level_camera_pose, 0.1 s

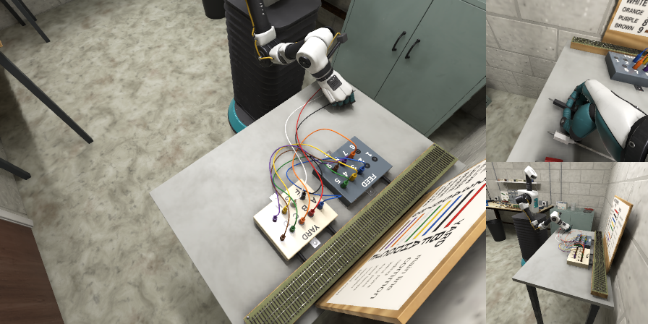R 329 695 625, 40 88 24, 52 0 -85, 0, tips 19 39 104, 19 55 105, 7 43 68, -10 40 61, -21 40 55. Base. Camera 694, -4 88 47, 100 5 0
R582674406540588524552500415000t500500500i500500500m500500500r500500500l500500500 B500500500

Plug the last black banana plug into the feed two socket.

R582668407540588524552500415000t500504499i501497500m500500498r500500498l500500499
